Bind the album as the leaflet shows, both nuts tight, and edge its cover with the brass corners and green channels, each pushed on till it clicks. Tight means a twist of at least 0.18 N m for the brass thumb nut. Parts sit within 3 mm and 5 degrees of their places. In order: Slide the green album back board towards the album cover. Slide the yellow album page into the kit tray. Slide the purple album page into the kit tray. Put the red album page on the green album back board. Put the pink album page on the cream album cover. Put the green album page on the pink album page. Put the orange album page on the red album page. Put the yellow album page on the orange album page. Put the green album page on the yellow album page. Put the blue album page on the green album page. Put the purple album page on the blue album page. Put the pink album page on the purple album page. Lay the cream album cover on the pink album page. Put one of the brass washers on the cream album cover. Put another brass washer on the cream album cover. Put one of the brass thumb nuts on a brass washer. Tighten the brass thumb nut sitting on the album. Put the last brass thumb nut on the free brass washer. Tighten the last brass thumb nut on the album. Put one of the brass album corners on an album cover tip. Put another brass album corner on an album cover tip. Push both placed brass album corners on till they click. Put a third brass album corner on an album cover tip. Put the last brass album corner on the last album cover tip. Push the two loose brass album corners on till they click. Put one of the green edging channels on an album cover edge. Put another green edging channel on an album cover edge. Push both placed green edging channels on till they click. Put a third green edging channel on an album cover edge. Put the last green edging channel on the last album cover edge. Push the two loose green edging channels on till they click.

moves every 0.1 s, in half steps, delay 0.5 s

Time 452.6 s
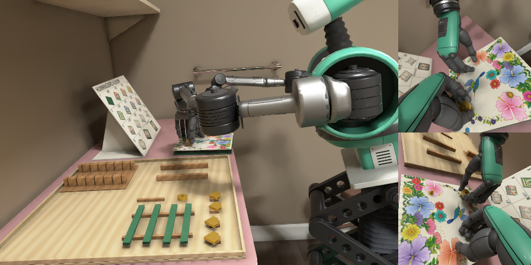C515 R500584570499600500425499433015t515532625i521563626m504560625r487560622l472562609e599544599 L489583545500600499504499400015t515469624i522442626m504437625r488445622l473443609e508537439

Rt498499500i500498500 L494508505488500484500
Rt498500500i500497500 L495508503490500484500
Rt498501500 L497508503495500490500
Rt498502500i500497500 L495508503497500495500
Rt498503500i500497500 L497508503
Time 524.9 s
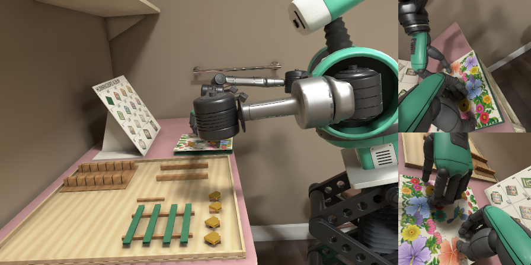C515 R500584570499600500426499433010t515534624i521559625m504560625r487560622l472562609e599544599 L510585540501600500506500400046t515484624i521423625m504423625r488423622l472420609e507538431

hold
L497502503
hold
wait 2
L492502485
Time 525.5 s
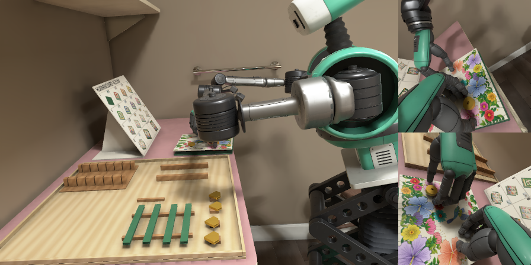C515 R500584570499600500426499433010t515534624i521559625m504560625r487560622l472562609e599544599 L509585540500600500506500400047t515484624i521423625m504423625r488422622l472420609e507538431

L491502470e496494465
L503504476e498492472
L519504491
L531504501i500507500
Ri500504501 L537506503i500509500
L541506504i500509499
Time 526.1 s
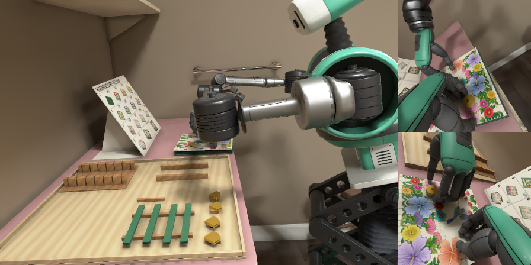C515 R500584570499600500426499433010t515534624i521559625m504560625r487560622l472562609e599544599 L509585538500600500506500400047t515484624i521423625m504423625r488422622l472420609e507538430

L536506505i500503500m501508499
L522506517i500499500m501508499
L501504530i500497500r501506499
L466502527m501500500r501506499
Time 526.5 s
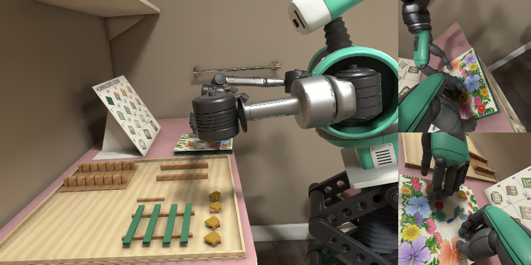C515 R500584570499600500426499433010t515534624i521559625m504560625r487560622l472562609e599544599 L513585536500600501506501400051t515484624i521419626m503417626r488422622l472420609e507537426

L438502512m500498500r500502500
Ri500503501 L443504486r500500501
L465504470r500499500e496496465
L496504478r500499500
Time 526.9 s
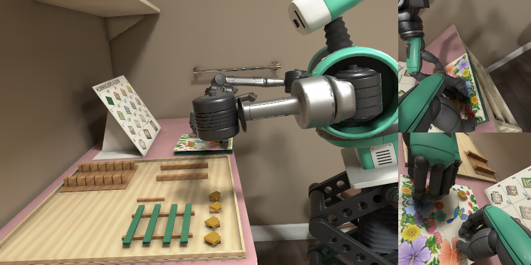C515 R500584570499600500426499433010t515534624i521560625m504560625r487560622l472562609e599544599 L518585539500600500506500400046t515484624i521423625m504424625r487421622l472420609e507537430

L517504493
L529504501i500507500
L535504503i501509500
L539504502i500508500m501505500
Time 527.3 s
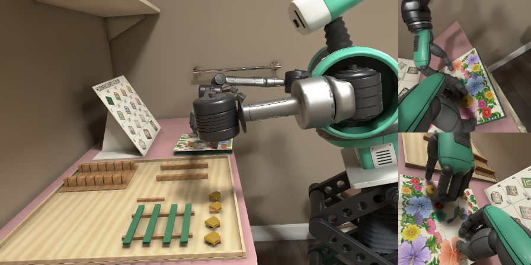C515 R500584570499600500426499433010t515534624i521560625m504560625r487560622l472562609e599544599 L509585537501600500506500400048t515484624i521420625m504422625r487422622l472420609e507537428

Rt500495502 L536504505i500503500m501508499
L523504520i500499500m501509499
L503504530i500498500r502507499
L465504525i500498500m499500500r501506499
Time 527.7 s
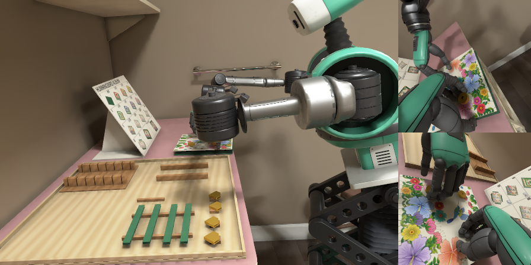C515 R500584570499600500426499433010t515534624i521560625m504560625r487560622l472562609e599544599 L513585536500600501506501400051t515484624i521419625m503416626r487422622l472420609e506537426

Rt500494501 L438504510m499498500r500501500
Rt500493501 L443504486
L465502470e498496468
L496502478r500499500e498492474
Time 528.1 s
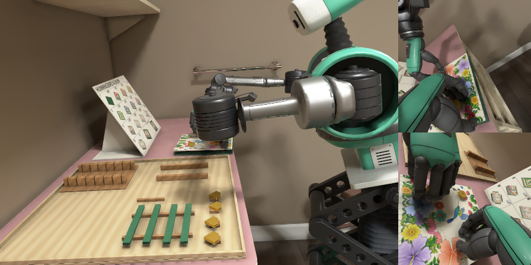C515 R500584570499600500426499433009t515535625i521560626m504560625r487560622l472562609e599544599 L519585538500600500506500400045t515484624i521424625m504424625r487420622l472420609e507537429

L517504493
L529504501i500507500
L535504503i500509500m501501500
L539504504i500509500
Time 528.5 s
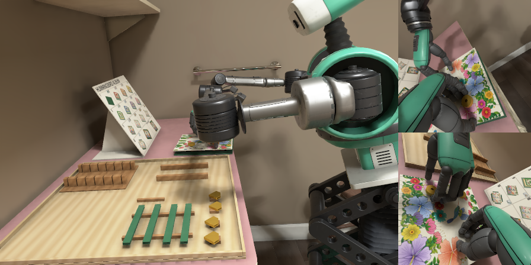C515 R500584570499600500426499433010t515534624i521559625m504560625r487560622l472562609e599544599 L509585537501600500506500400048t515484624i521420626m504423625r488422621l472420609e507537427

L538504506i500504499m502508499
L524506518i500499500m501509499
L503506530i500497500r501506500
L466504527m499500500r501506500
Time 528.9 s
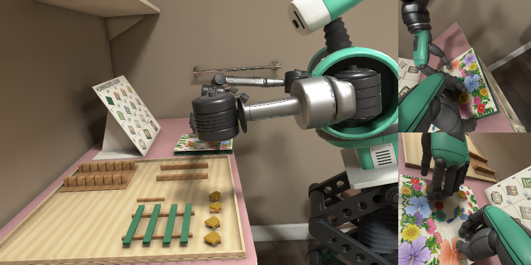C515 R500584570499600500426499433010t515534624i521559625m504560625r487560622l472562609e599544599 L513585536500600501506501400052t515484624i521419626m502417626r488422621l472420609e506537426

L438502510m500498500r500502500
L442502486m500498500r500499500
Ri501503501 L465502470e498496466
L496504478r500499500e498494474
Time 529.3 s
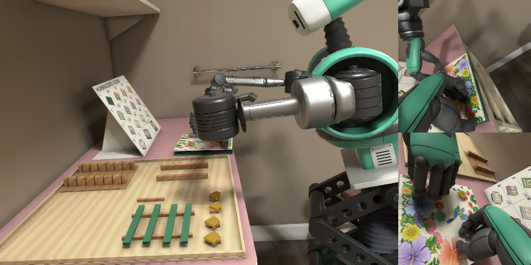C515 R500584570499600500426499433010t515534624i521559625m504560625r487560622l472562609e599544599 L518585539500600500506500400045t515484624i521424625m504424625r487421622l472420609e507537430

L517504493e499496489
Ri500503501 L531504501i500507500e500498500
L537504503i500509500
Rt499494501 L541504502i500509500
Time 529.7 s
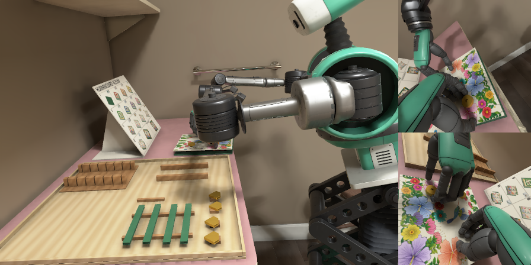C515 R500584570499600500426499433010t515534624i521559625m504560625r487560622l472562609e599544599 L509585537501600500506500400048t515484624i521420626m504423625r487422622l472420609e507537428

L536504505i500503499m501508499
Rt499494502 L522504517i500499500m501508499
L503504530i500497500m500505499r502506499
Rt499495502 L466504527m499500500r501505499
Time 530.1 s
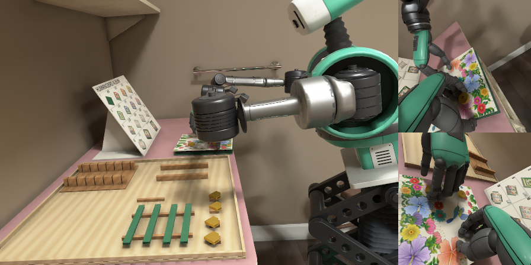C515 R500584570499600500426499433010t516534624i522559625m504560625r487560622l472562609e599544599 L514585536500600501506501400050t515484624i521422626m503416626r487422622l472420609e507537427

Ri500503501 L440504511m500498500r500501500
L443504486
L465502470
L496502478e498494474
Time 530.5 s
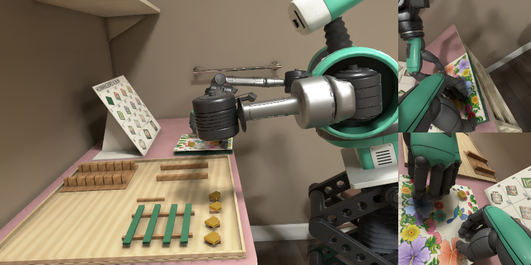C515 R500584570499600500426499433010t515534624i521559625m504560625r487560622l472562609e599544599 L518585539500600500506500400045t515484624i521424625m504424625r487421622l472420609e507537430

Ri499503501 L517504493
L529504501i500507500
L535504503i501509499
L539504502i501508499
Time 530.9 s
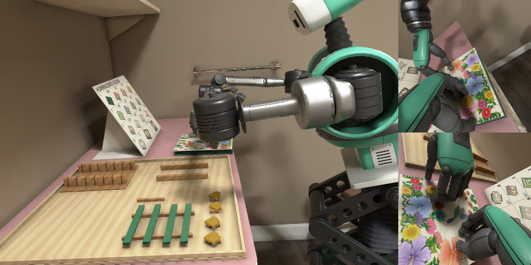C515 R500584570499600500426499433010t515535624i521560625m504560625r487560622l472562609e599544599 L509585538500600500506500400047t515484624i521422625m504422625r487422621l472420609e507538430

L536504505i500503500m501508500
Rt499493501i500503501 L523506520i500499500m500509499
L501506530i500498500r502506499
L461504525i500498500m500500499r501505499
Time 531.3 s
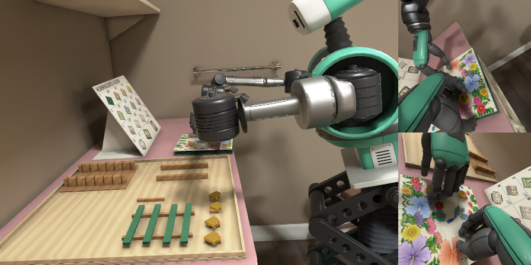C515 R500584570499600500426499433010t515535624i521560625m504560625r487560622l472562609e599544599 L513585536500600501506501400051t515484624i521419626m503417626r487422622l472420609e507537426

Ri501503501 L431502514m500498500r500501500
L444502505
Le498494499
Lr500499500
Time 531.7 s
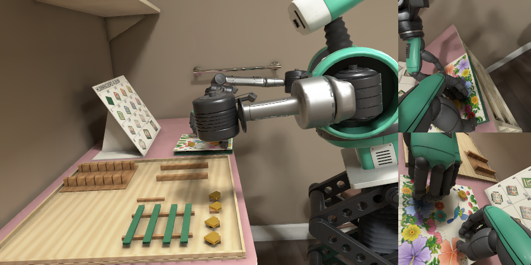C515 R500584570499600500426499433010t515534624i520559625m504560625r487560622l472562609e599544599 L518585539500600500506500400045t515484624i521424625m504424625r487421621l472420609e507537430

Ri500504501
Rt499495501
hold
L496504492
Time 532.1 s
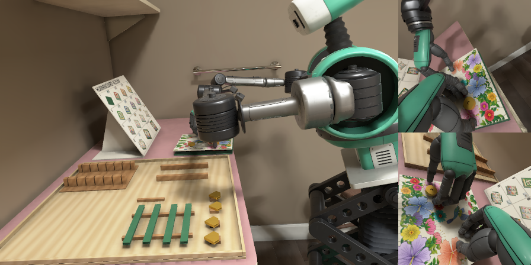C515 R500584570499600500426499433010t515534624i521559625m504560625r487560622l472562609e599544599 L509585540501600500505500400047t515484624i521423625m504423625r487422621l472420609e507537431

Rt499495502 L493504475
L498504472
L513504485
L528504498
L535504503i500508500
